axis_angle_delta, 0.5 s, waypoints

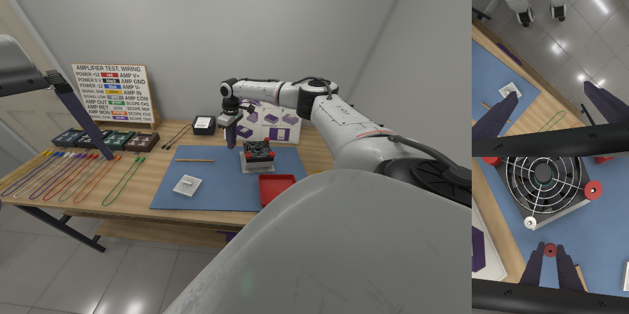R 544 -473 84, 0 0 -100, -22 97 0, 23. L 441 15 363, 0 0 -100, 0 100 0, 128. Base. Head -47 43. Camera 127 -60 548, 50 -53 -68, -73 -69 0

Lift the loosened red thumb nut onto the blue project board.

right position: 0.0 0.1 -5.9; rotation: 0.04 -0.02 -1.00 9.7; gripper: 3.8
left position: 0.0 0.0 0.0
base: 0.0 0.0 0.0
